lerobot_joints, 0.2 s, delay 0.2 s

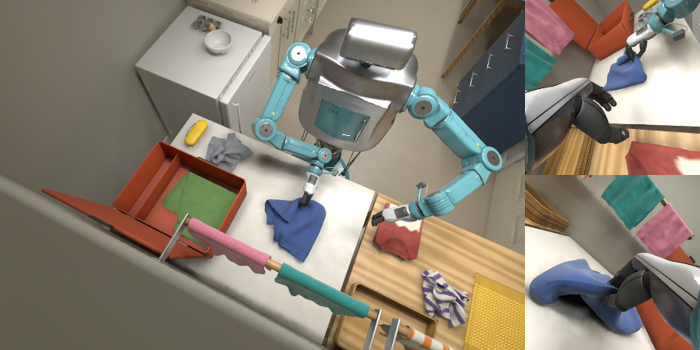R joints 68 10 -116 103 -13 -99 114, 462 2 67, 56 0 -83, 83 0 56, 3, tips 12 31 125, 21 47 125, 6 50 127. L joints 35 70 -28 114 90 -65 -25, 432 302 184, 0 0 -100, -58 82 0, 50, tips 15 -14 124, 21 -80 126, 4 -79 125. Torso joints 332. Base. Camera 918 -1 1278, -38 -17 -91, -43 90 2
{"right_j1.pos": 67.8, "right_j2.pos": 9.6, "right_j3.pos": -115.7, "right_j4.pos": 103.4, "right_j5.pos": -12.9, "right_j6.pos": -98.9, "right_j7.pos": 113.8, "right_grip.pos": 3, "right_thumb_x.pos": 12.5, "right_thumb_y.pos": 31.1, "right_thumb_z.pos": 124.8, "right_index_x.pos": 20.8, "right_index_y.pos": 47.4, "right_index_z.pos": 124.7, "right_middle_x.pos": 6.5, "right_middle_y.pos": 50.2, "right_middle_z.pos": 126.8, "left_j1.pos": 34.9, "left_j2.pos": 70.1, "left_j3.pos": -27.9, "left_j4.pos": 113.7, "left_j5.pos": 89.9, "left_j6.pos": -65.1, "left_j7.pos": -24.8, "left_grip.pos": 52, "left_thumb_x.pos": 15.5, "left_thumb_y.pos": -14.3, "left_thumb_z.pos": 124.2, "left_index_x.pos": 21.0, "left_index_y.pos": -79.5, "left_index_z.pos": 125.5, "left_middle_x.pos": 4.4, "left_middle_y.pos": -79.1, "left_middle_z.pos": 125.2, "t1.pos": 332.3, "forward.pos": 0.0, "left.pos": 0.0, "turn_left.pos": 0.0}

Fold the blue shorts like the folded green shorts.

{"right_j1.pos": 66.7, "right_j2.pos": 9.7, "right_j3.pos": -115.5, "right_j4.pos": 103.1, "right_j5.pos": -14.5, "right_j6.pos": -99.1, "right_j7.pos": 113.5, "right_grip.pos": 0, "right_thumb_x.pos": 18.9, "right_thumb_y.pos": 64.7, "right_thumb_z.pos": 110.7, "right_index_x.pos": 18.6, "right_index_y.pos": 27.7, "right_index_z.pos": 114.8, "right_middle_x.pos": 4.9, "right_middle_y.pos": 37.8, "right_middle_z.pos": 119.7, "left_j1.pos": 35.0, "left_j2.pos": 70.2, "left_j3.pos": -27.9, "left_j4.pos": 113.8, "left_j5.pos": 90.0, "left_j6.pos": -65.2, "left_j7.pos": -24.7, "left_grip.pos": 52, "left_thumb_x.pos": 15.6, "left_thumb_y.pos": -14.4, "left_thumb_z.pos": 124.2, "left_index_x.pos": 21.2, "left_index_y.pos": -80.3, "left_index_z.pos": 124.8, "left_middle_x.pos": 4.4, "left_middle_y.pos": -79.2, "left_middle_z.pos": 125.2, "t1.pos": 331.1, "forward.pos": 0.1, "left.pos": 0.0, "turn_left.pos": 0.0}
